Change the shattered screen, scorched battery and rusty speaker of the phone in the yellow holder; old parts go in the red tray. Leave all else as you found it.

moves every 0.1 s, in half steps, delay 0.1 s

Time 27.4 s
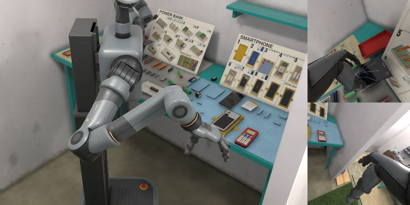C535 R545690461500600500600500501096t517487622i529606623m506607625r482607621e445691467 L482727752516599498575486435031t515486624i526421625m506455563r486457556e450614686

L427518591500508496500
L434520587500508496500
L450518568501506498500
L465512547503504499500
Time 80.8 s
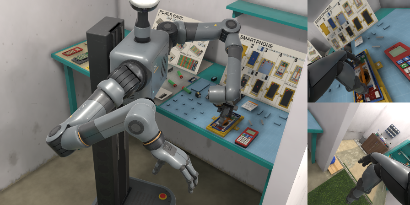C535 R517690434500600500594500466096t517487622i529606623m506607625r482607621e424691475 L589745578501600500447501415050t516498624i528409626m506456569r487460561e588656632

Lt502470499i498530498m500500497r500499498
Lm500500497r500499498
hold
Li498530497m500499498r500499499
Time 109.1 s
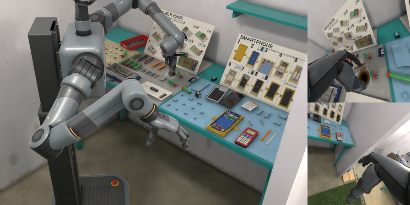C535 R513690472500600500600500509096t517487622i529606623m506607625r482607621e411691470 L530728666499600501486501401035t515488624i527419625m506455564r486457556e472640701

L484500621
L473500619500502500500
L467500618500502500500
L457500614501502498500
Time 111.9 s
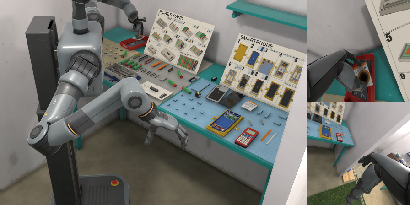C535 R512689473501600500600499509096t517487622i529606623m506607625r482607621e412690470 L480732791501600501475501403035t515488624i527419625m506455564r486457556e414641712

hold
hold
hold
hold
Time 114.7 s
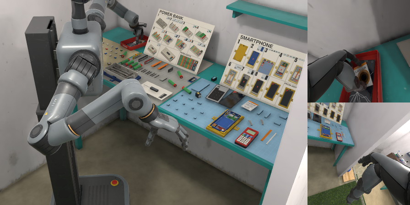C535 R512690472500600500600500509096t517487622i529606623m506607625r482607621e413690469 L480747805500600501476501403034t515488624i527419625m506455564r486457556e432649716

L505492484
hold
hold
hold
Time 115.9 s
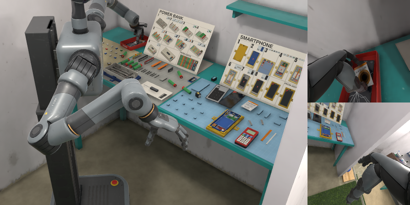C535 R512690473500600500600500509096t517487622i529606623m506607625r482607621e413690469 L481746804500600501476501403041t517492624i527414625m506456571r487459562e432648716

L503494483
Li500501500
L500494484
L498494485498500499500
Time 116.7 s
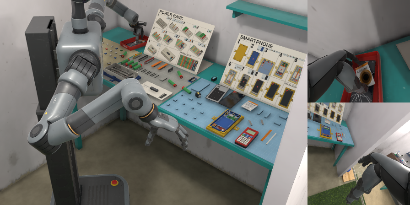C535 R512690473500600500600500509096t517487622i529606623m506607625r482607621e413690469 L480744804500600501476501403044t517495624i527413625m506456575r487460566e430648716

L503466483
L500484484
hold
hold
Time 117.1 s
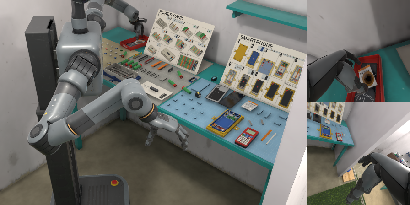C535 R512690472500600500600500509096t517487622i529606623m506607625r482607621e413690469 L481739804500600500475500403044t517495624i527413625m506456575r487460566e428645715

L503472483i500501500
L501448475t500494500i499507500
L499442443t500489500i499512500
L495452411t500490500i499512500
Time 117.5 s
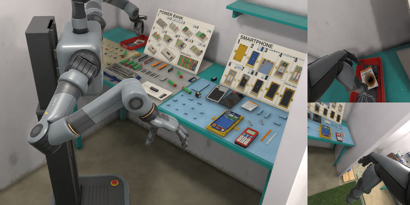C535 R512690473500600500600500509096t517487622i529606623m506607625r482607621e413690469 L481732803500600500476501403039t517492624i527417625m506456575r487459566e425643714

L495472388t500491500i499512500
L497492372t500493500i499512500
L501504366496502502500t500493500i499512500
L507508364t500491500i500506500e470492487
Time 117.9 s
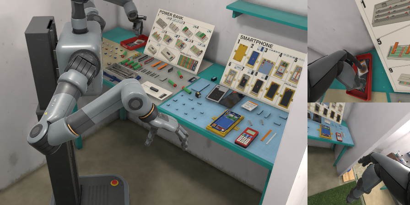C535 R512690472500600500600500509096t517487622i529606623m506607625r482607621e413690469 L481726780501600502475502403020t517481624i525433625m506456575r487459566e411636709

L516506365t500490500i500506500e481500493
L524506370t500492500i500502500e497502501
L546506381496502502500t500496499i499508498e523506512
L571506393t500499500i500501500e548514524
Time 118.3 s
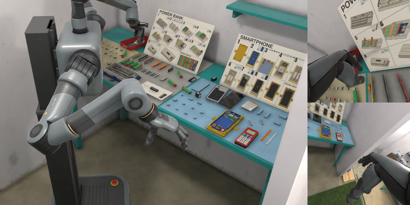C535 R512690472500600500600500509096t517487622i529606623m506607625r482607621e413690469 L485727754500600501475501403006t517471624i525440625m506456575r487459566e404633706

L586506402496502502500t500498500i500502500
L590504407t501491498i500507498m500500498r500500499
L586504402497502501500t500498500i500499500m500500501r500500501
L578502400t499499501m500500501r500500501
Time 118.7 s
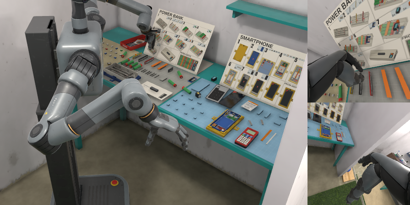C535 R513690473500600500600500509096t517487622i529606623m506607625r482607621e413690469 L504727734499600499474499404000t518465623i524446624m506456574r487459566e416636711

L572502396497502501500t499502501
L564502396
L554502395498502499500
L545502394
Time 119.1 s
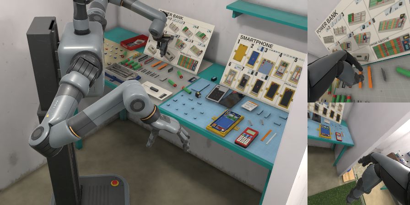C535 R514690471500600500600500509096t517487622i529606623m506607625r482607621e412690470 L520728711499600498473498404002t517467624i525441625m506456575r487459567e433641714

L531500393498502499500e592518487
L523500392
L517500386498502499500
L517500378
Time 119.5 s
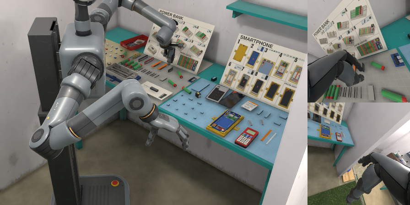C535 R512689473501600500600499509096t517487622i529606623m506607625r482607621e411691470 L529728684499600497471497404002t517467624i525441625m506456575r487459567e454645711

L525500373500502500500
L531500374499502502500
L537502380499502502500
L541502385498502499500
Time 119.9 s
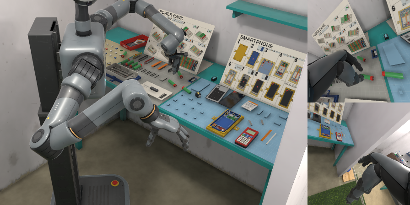C535 R513690472500600500600500509096t517487622i529606623m506607625r482607621e411691470 L536728657498600497470496405002t517467624i525441625m506456575r487459567e475650701

L544502387498502499500e591520414
L549500387
L550500385500502500500
L548500384498504499500
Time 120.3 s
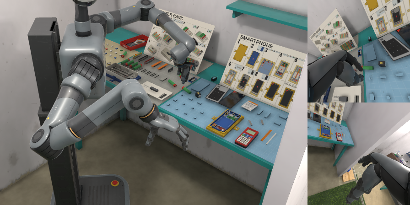C535 R513690472500600500600500509096t517487622i529606623m506607625r482607621e412691470 L546728636498600496470496405002t517467624i525441625m506456575r487459567e489653687

L544502387
L541502389498502499500
L540502391
L536500400498502499500
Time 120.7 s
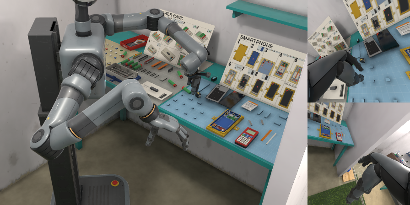C535 R513690472500600500600500509096t517487622i529606623m506607625r482607621e412691470 L556728611497600496468495405002t517467624i525441625m506456575r487459567e501657665

L527500423
L518500450
L509500477
hold
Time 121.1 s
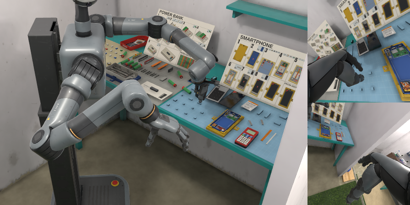C535 R513690472500600500600500509096t517487622i529606623m506607625r482607621e412691470 L562728596497600496467495406002t517467624i525441625m506456575r487459567e504659647

hold
L496502502
hold
hold
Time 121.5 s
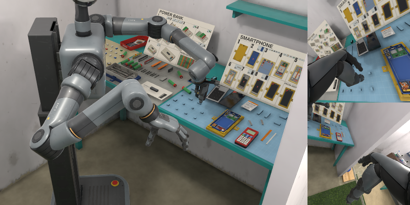C535 R513690472500600500600500509096t517487622i529606623m506607625r482607621e412691470 L563728596498600495467495406002t517467624i525441625m506456575r487459567e504659646

L496500502
L499500506
L499500509
hold
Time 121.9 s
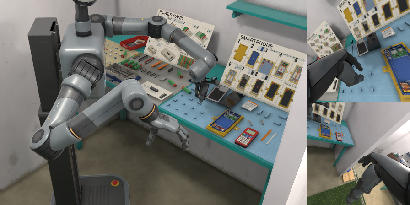C535 R513690472500600500600500509096t517487622i529606623m506607625r482607621e412691470 L563728597498600495467495406002t517467624i525441625m506456575r487459567e504659646

L496500502
hold
hold
B502500497
B510500484
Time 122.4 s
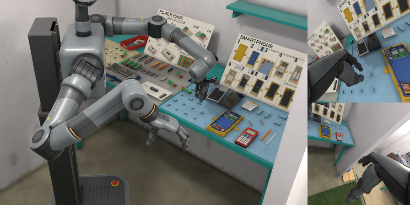C535 R513690472500600500600500509096t517487622i529606623m506607625r482607621e412691470 L563728597498600495467495406002t517467624i525441625m506456575r487459567e504659647

B520499465
R502504497 L502504497 B528499447
R501506494 L502506492500502500500 B531498441
B527498448
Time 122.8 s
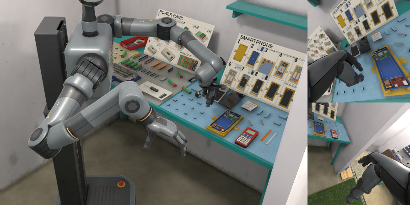C535 R511690464500600500600500500096t517487622i529606623m506607625r482607621e410691471 L572728584497600495459494409002t517467624i525441625m506456575r487459567e515659641

B517499464
L490494505
R490496508 L488494512498498499500
hold
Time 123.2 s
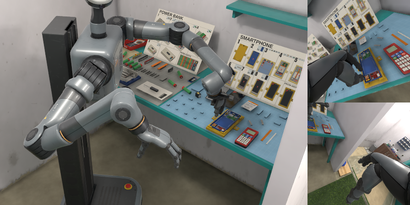C535 R505690456500600500600500491096t517487622i529606623m506607625r482607621e405691473 L578728570497600496450495414002t517467624i525441625m506456575r487459567e528658630

R501500503
hold
hold
hold
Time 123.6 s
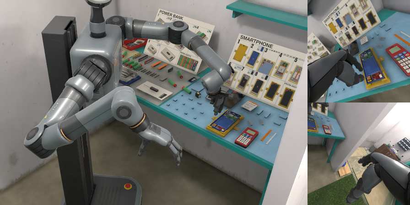C535 R507690457500600500600500491096t517487622i529606623m506607625r482607621e406691473 L578728572497600495451494413002t517467624i525441625m506456575r487459567e528659631

hold
hold
hold
L496518502
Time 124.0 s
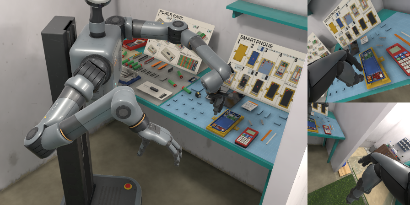C535 R506690457500600500600500491096t517487622i529606623m506607625r482607621e406691473 L577728572497600495451494413002t517467624i525441625m506456575r487459567e528659631

L492534505
L491548507
L491552507499500497500
L491548507
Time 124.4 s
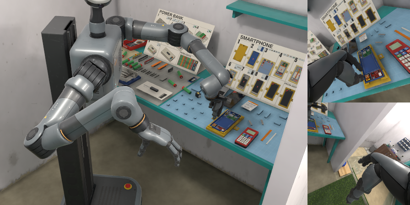C535 R506690457500600500600500491096t517487622i529606623m506607625r482607621e406691473 L577736573497600495451494413002t517467624i525441625m506456575r487459567e528661631

L492534505
L493518503
hold
L497500501
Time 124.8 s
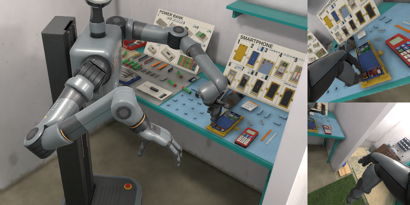C535 R506690457500600500600500491096t517487622i529606623m506607625r482607621e406691473 L576742573498600495451494413002t517467624i525441625m506456575r487459567e528665631

hold
hold
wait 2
L498506499
L498514499
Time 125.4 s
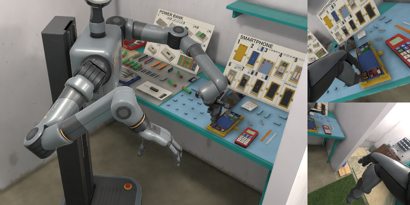C535 R506690457500600500600500491096t517487622i529606623m506607625r482607621e406691473 L576742573498600495451494413002t517467624i525441625m506456575r487459567e528665631

L498516499
L500512500
L497510501
L495508501
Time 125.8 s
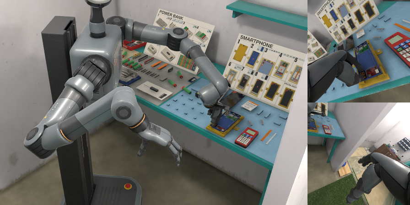C535 R506690457500600500600500491096t517487622i529606623m506607625r482607621e406691473 L577745573498600495451495413002t517467624i525441625m506456575r487459567e528666630

L496506502
hold
L496508502
hold
L496508502
hold
Lt500501500
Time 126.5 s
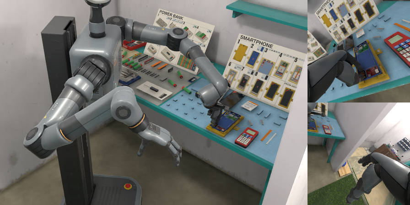C535 R506690457500600500600500491096t517487622i529606623m506607625r482607621e406691473 L577745573498600494451494413002t517467623i525441625m506456575r487459567e528667630

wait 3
Li500505500
hold
Li500504500
Lt501494498i500506497m500500499r500500499
Lt501487496i499512494m500500497r500500497
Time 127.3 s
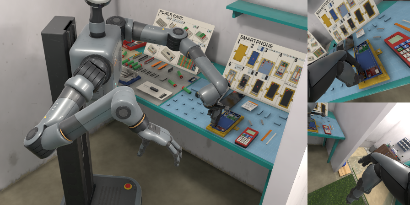C535 R506690457500600500600500491096t517487622i529606623m506607625r482607621e406691473 L577745573498600494451494413001t517467623i524444625m506456575r487459567e528667630

Lt502481494i499516492
Lm500500497r500500497
Lm500500497r500500497
Lm500500497r500500497
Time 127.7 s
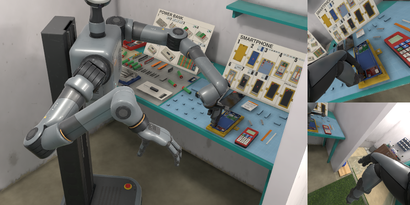C535 R506690457500600500600500491096t517487622i529606623m506607625r482607621e406691473 L577745573498600494451494413000t517466623i524446624m506456571r487459563e528667630

Lm500500497r500500497
L496506502
L496504502m500500497r500500497
L496502502
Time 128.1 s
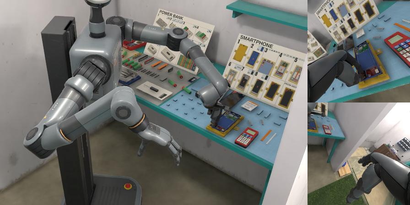C535 R506690457500600500600500491096t517487622i529606623m506607625r482607621e406691473 L577745573498600494451494413000t517466623i524446624m506456568r487459560e528667630

Lm500500497r500499498
L496500502
hold
Lm500499498r500499499
L496498502
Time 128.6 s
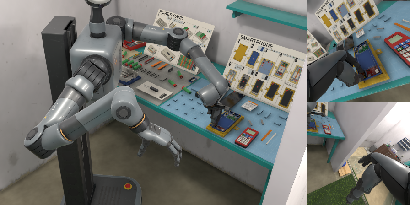C535 R506690457500600500600500491096t517487622i529606623m506607625r482607621e406691473 L577745573498600495451494413000t517466623i524446624m506455564r487458557e528667630

hold
L496496502
L496494502
hold
L495492501
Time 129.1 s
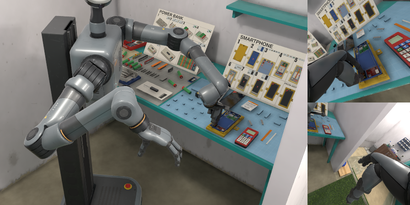C535 R506690457500600500600500491096t517487622i529606623m506607625r482607621e406691473 L577744573498600495451494413000t516466623i524446624m506455563r486458557e528666630

L497488501
L497482501
L497474501
L497466501
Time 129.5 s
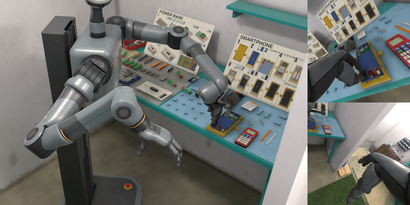C535 R506690457500600500600500491096t517487622i529606623m506607625r482607621e406691473 L577741573498600495451494413000t516466623i524446624m506455563r486458557e528665631

L496458500
L496458500
L497460501
L497472501
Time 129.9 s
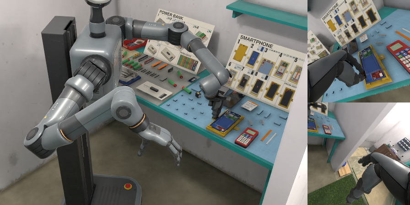C535 R506690457500600500600500491096t517487622i529606623m506607625r482607621e406691473 L576732573498600495451494413000t516466623i524446624m506455563r486458557e528660632

L497486501
hold
hold
hold
B497500502
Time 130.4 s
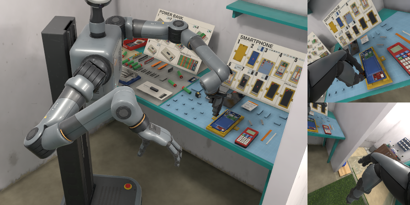C535 R506690457500600500600500491096t517487622i529606623m506607625r482607621e406691473 L577729573498600495451494413000t516466623i524446624m506455563r486458557e528658633

B488500505
B475500509
B462500509
B451500509
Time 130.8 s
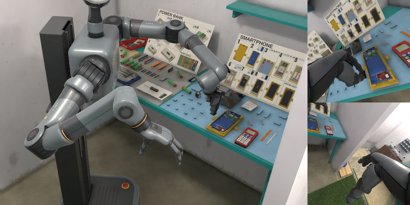C535 R507690460500600500600500495096t517487622i529606623m506607625r482607621e405691472 L573730578497600495454494411000t516466623i524446624m506455563r486458557e522658636

B444500513
B439500517
B437500519
L497502501 B439500520
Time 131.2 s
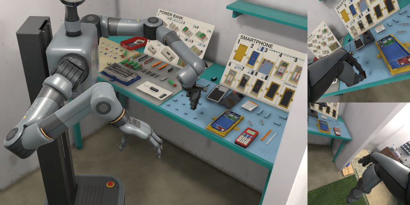C535 R488690465500600500600500500096t517487622i529606623m506607625r482607621e388691472 L548729587498600495459494409000t516466623i524446624m506455563r486458557e495658642

B442501517
B449502512
B461501514
B473501513
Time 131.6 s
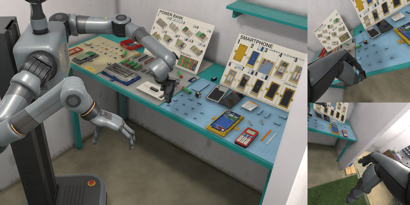C535 R467688470501600500600499506096t517487622i529606623m506607625r482607621e372689469 L520727595500600494464494407000t516466623i524446624m506455563r486458557e468660644

B487502508
hold
hold
hold
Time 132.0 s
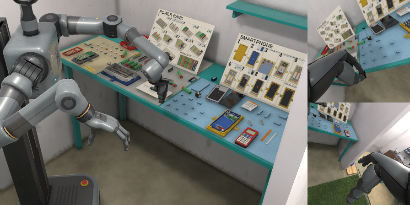C535 R465689472501600500600499508096t517487622i529606623m506607625r482607621e369689468 L515729598499600494466494406000t516466623i524446624m506455563r486458557e459661645

hold
hold
hold
hold
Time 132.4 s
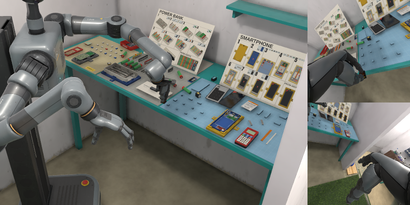C535 R467689473500600500600500508096t517487622i529606623m506607625r482607621e368690468 L517730599499600494467494406000t516466623i524446624m506455563r486458557e459660644

hold
hold
R502504497 L502502501 B500500500
L499498525
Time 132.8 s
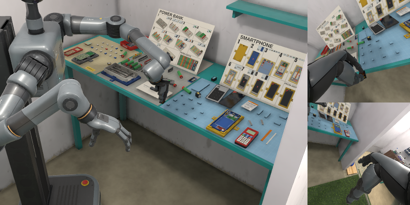C535 R465690470501600501600499508096t517487622i529606623m506607625r482607621e367691469 L515729597499600495466495406000t516466623i524446624m506455563r486458557e459660643

L496494549499496502500
L494498573499494502500
L490506590499494502500
L487508607499494502500
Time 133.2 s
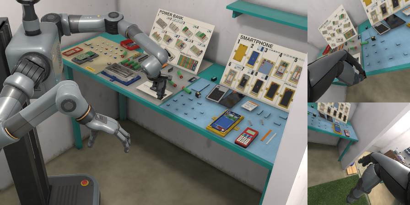C535 R464690469501600501600499508096t517487622i529606623m506607625r482607621e368689468 L512727605500600495468495405000t516466623i524446624m506455563r486458557e458658654

L484508616499494502500
R508502507 L479506618499492502500
L475502616501492503500
L473500612502492501500
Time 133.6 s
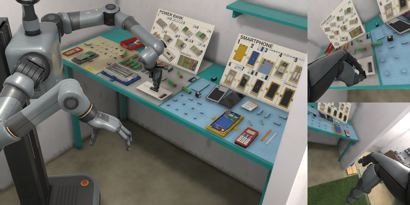C535 R466689472500600500600500508096t517487622i529606623m506607625r482607621e369689468 L508728630500600494473494404000t516466623i524446624m506455563r486458557e452655675

L472498609502492501500
L469496603502492501500
L465494601502494501500
L466494603503494502500
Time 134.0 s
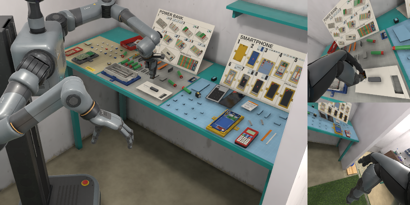C535 R467689473500600499600500508096t517487622i529606623m506607625r482607621e367690469 L502728657500600493479493403000t516466623i524446624m506455563r486458557e440651692

L471498611502492501500
L476504621502492501500
L477508624501492503500
L476506621499492502500
